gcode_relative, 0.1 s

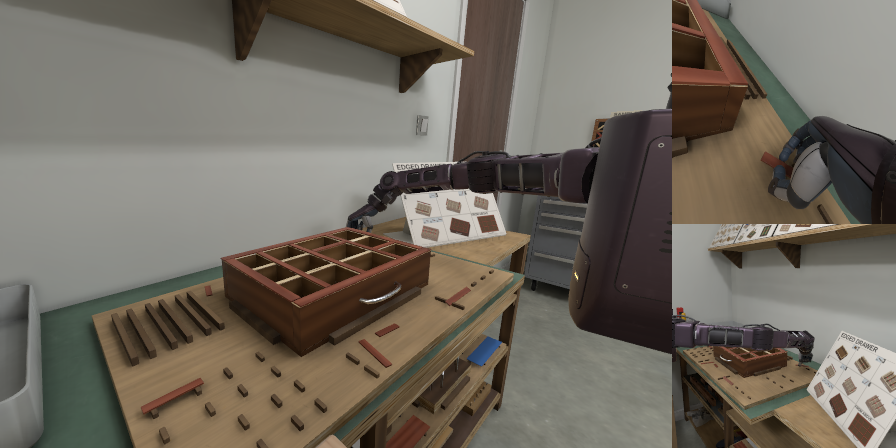R 631 -320 41, -6 16 -98, 93 35 0, 3, tips 15 25 91, 16 45 92, 6 37 57, -9 33 52, -18 33 46. Base. Camera 159 449 322, 57 -79 -25, -81 -58 0

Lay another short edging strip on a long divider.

G91 G1 X0.0 Y0.0 Z0.0 A0.0 B0.0 C0.0 S0.0
M100 (middle) 0.0 0.0 -1.3
M100 (ring) 0.1 -0.2 -2.0
M100 (little) -0.3 1.1 -1.5
